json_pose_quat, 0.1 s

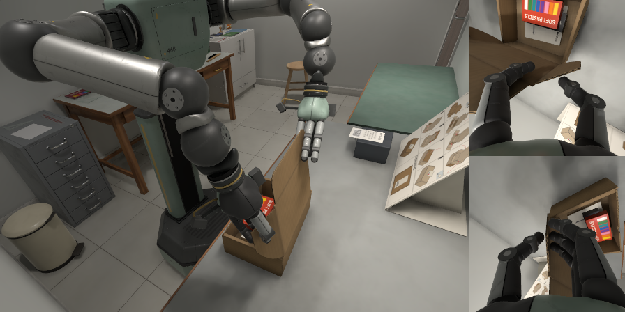R 684 -350 964, 28 19 -94, -92 34 -20, 7, tips 0 -14 145, 23 12 147, 0 11 147, -23 11 147. L 654 -76 985, 14 -39 -91, -26 87 -42, 106, tips 0 29 145, 23 -28 147, 0 -94 136, -23 -95 135. Base. Camera 874 -616 1388, -55 61 -58, 78 62 -9
{"right": {"position": [0.684, -0.350, 0.964], "rotation": [0.172, -0.573, 0.802, -0.002], "gripper": 0.007, "thumb": [0.000, -0.014, 0.145], "index": [0.023, 0.012, 0.147], "middle": [0.000, 0.011, 0.147], "ring": [-0.023, 0.011, 0.147]}, "left": {"position": [0.654, -0.076, 0.985], "rotation": [0.043, -0.145, 0.966, -0.210], "gripper": 0.106, "thumb": [0.000, 0.029, 0.145], "index": [0.023, -0.028, 0.147], "middle": [0.000, -0.094, 0.136], "ring": [-0.023, -0.095, 0.135]}, "base": [0.000, 0.000, 0.000]}

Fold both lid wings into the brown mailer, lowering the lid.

{"right": {"gripper": 0.000, "thumb": [0.000, -0.010, 0.145], "index": [0.023, 0.006, 0.147], "middle": [0.000, 0.005, 0.147], "ring": [-0.023, 0.006, 0.147]}, "left": {"rotation": [0.042, -0.145, 0.966, -0.210], "thumb": [0.000, 0.030, 0.145], "ring": [-0.023, -0.094, 0.135]}}
